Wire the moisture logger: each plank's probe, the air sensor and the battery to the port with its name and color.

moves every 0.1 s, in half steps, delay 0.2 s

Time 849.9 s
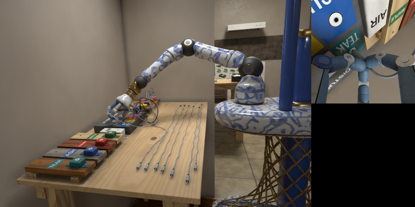C514 R436585522435567463439426473001t500496629i509505633m491506633e545502558

hold
R499516498t500506496i482489485
R499510498
R499504498
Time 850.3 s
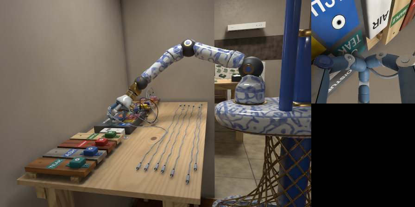C514 R436585522435567463439426473001t500497629i509506633m491507633e545503558

R499502498
R500500500
R500498500
hold
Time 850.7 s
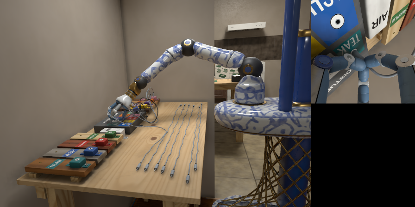C514 R436585522436567463438426473001t500496630i509505634m491505633e545502558

Rm518490484
hold
hold
hold
hold
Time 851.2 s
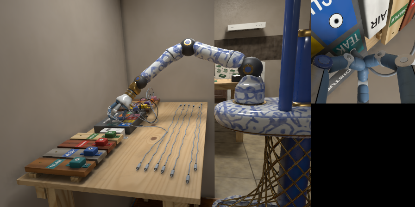C514 R436584522436567463438426473000t500495630i509504634m491505633e545502558

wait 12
Ri483492486m517491486
Rt500500498i490496491m509495491
Rt500491501i501503497m498501497
Rt500486503i507506499m492505499
Rt500488503i508507500m491506500
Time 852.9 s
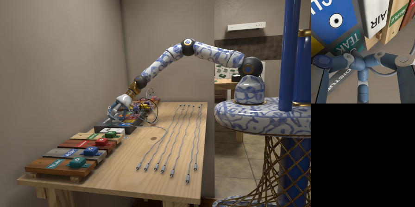C514 R436584522436567463438426473001t500495630i509504634m491505633e545502558

hold
Rm497502501
Ri501500500
R503498501m501500500
